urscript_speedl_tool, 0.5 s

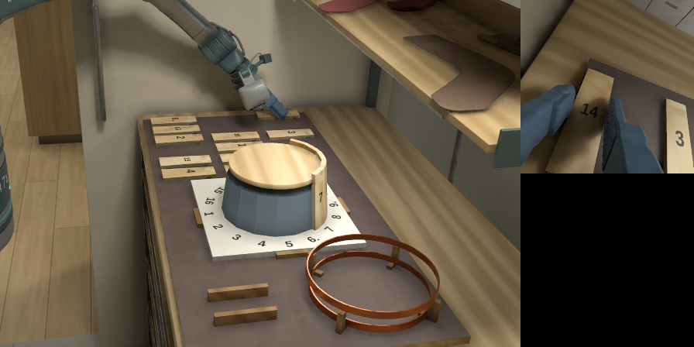R 86 667 1640, 69 72 6, 22 -14 -97, 38. Base. Camera 701, 2 46 89, 100 -5 0

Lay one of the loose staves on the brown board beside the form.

speedl(in_tool([0.000, 0.003, -0.001, 0.01, -0.01, 0.00]), a=5)
rq_move(175)
set_base([0.000, 0.000, -0.002])
